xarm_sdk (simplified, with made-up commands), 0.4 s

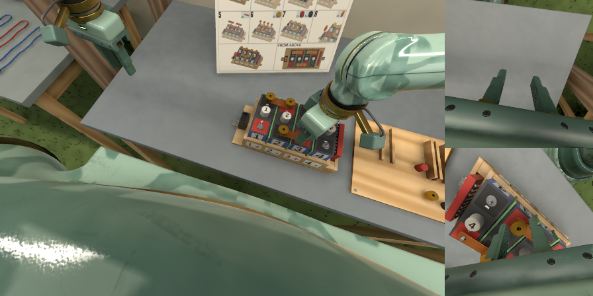R 369 -115 110, 0 0 -100, -82 58 0, 34. L 373 368 174, 0 0 -100, 13 99 0, 42. Base. Head 19 68. Camera 118 19 497, 36 12 -92, 32 -95 0
right.set_servo_cartesian([368.8, -115.0, 110.1, 179.8, -0.1, -125.3])
right.set_gripper_position(265)
left.set_servo_cartesian([372.6, 368.3, 174.3, 179.9, 0.1, 172.3])
left.set_gripper_position(328)
base.move(0.0, 0.0, 0.0)
head.move(18.9, 67.5)

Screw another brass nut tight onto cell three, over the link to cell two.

right.set_servo_cartesian([368.5, -115.3, 110.2, 180.0, 0.2, -72.9])
left.set_servo_cartesian([372.7, 368.2, 174.2, 179.9, 0.0, 172.3])
